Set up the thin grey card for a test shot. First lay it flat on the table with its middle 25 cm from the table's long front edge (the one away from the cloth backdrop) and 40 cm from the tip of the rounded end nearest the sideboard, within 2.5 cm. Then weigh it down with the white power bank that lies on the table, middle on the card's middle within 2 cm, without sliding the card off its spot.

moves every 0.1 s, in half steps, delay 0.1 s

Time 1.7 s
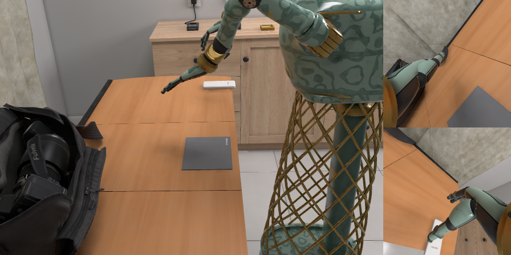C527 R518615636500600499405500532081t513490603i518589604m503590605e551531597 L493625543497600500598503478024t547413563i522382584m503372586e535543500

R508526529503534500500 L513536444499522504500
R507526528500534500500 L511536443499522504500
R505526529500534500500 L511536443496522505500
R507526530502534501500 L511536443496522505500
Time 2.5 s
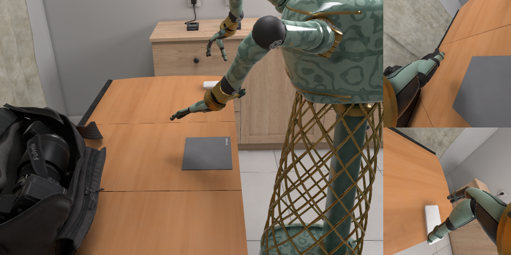C527 R519627650500600499437500578081t513490603i518589604m503590605e540542600 L498643516489599501583510445024t547413563i523382585m503372586e541560471

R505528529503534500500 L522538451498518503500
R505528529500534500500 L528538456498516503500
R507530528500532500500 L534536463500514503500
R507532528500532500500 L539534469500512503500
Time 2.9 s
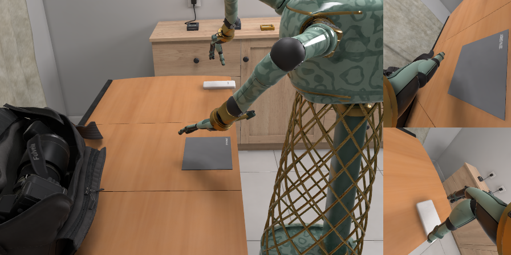C527 R520633656500600500460500592081t513490603i518589604m503590605e537548602 L502651505487599502574511433024t547413563i523382585m503372586e550570461

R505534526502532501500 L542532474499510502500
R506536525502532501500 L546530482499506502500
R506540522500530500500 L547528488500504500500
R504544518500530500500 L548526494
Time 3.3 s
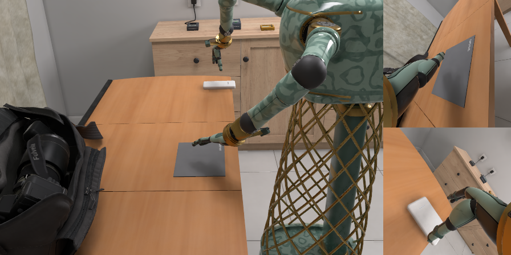C527 R521641662500600500484500599081t513490603i518589604m503590605e533556606 L511659499485599503568513428024t547413563i523382585m503372586e560578455

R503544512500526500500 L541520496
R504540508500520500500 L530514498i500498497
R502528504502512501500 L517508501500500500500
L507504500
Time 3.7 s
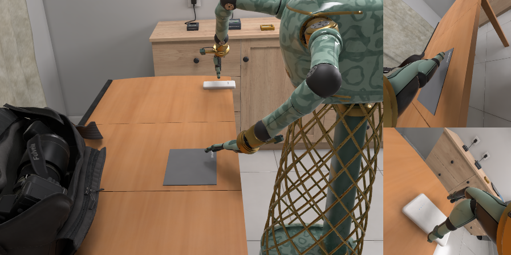C527 R522649665500600500502500600081t513490603i518589604m503590605e531565608 L519663497485599504567512427024t547413563i523382584m503372586e567582453

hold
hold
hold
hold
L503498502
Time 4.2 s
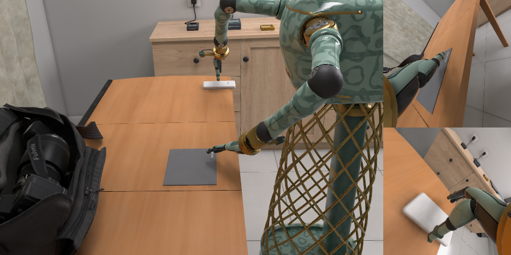C527 R521652665500600501506499600081t513490603i518589604m503590605e531566608 L520664497485599504567513427024t547413563i522382585m503372586e568583453

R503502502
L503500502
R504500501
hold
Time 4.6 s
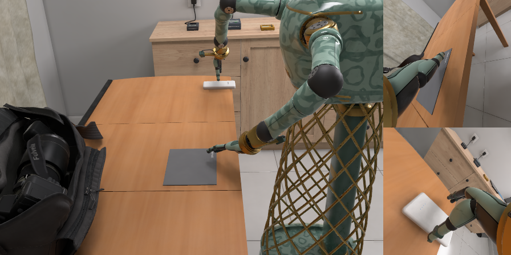C527 R522652665500600500506500600081t513490603i518589604m503590605e531567608 L520664497486599504567513427024t547413563i522382585m503372586e568583453

hold
R503512500 L496500482500496500500
R504524501 L488502463500492500500
R504526501e497516500 L486502459500490500500e517510498
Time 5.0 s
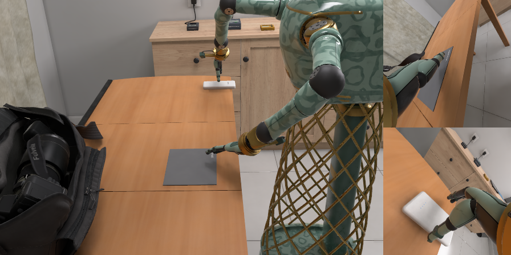C527 R522653665500600500506500600081t513490603i518589604m503590605e531568608 L520664496485599503568513428024t547413563i522382584m503372586e568583453

R503522500e499520504 L486502462499490502500e518510499
R502516501e499518502 L489502461499492502500e513508500
R502516501e499516502 L490502464500492500500e507508500
R502516501e499516502 L488504466500492500500e504510501
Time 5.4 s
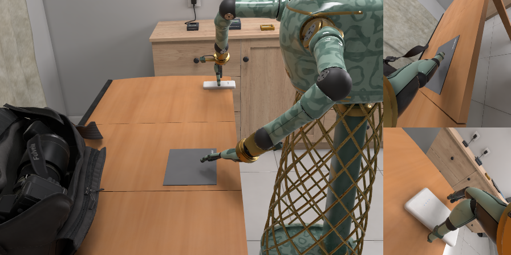C527 R522658665500600501506499600081t513490603i518589604m503590605e530572608 L516664486486599502574512433024t547413563i522382584m503372586e572584453

R504518501e500518503 L493520472499492502500e499522504
R504520501e500518503 L498532483
Re500514503 L500534493i500498497e498518506
R502504501 L504530498500498500500e498530509
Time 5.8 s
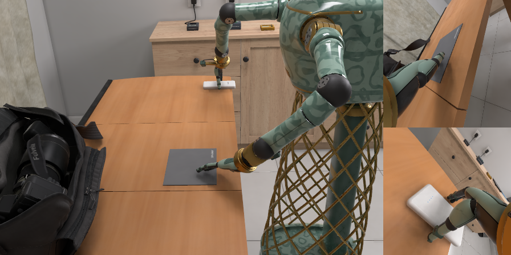C527 R522662665500600500506500600081t513490603i518589604m503590605e530576608 L514669481485599501576512437024t547413563i522382584m503372586e573588453

L504518501
hold
Li501500499m501501502
Lm501503504
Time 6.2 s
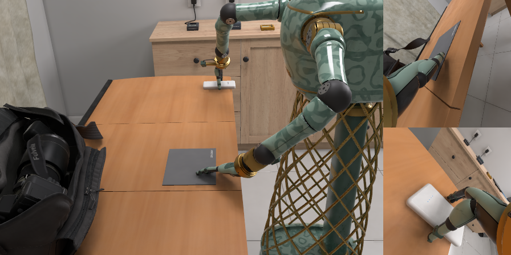C527 R523662665500600500506500600081t513490603i518589604m503590605e530576608 L514672481484599502577514437026t547413563i522379581m503370583e573592455

Li501503502m501501502
L507506498m501503503
Rt500501500i500499500m500499500 Li501501499m501503504
R502502501t500505501i500495501m500495500 Li501500498
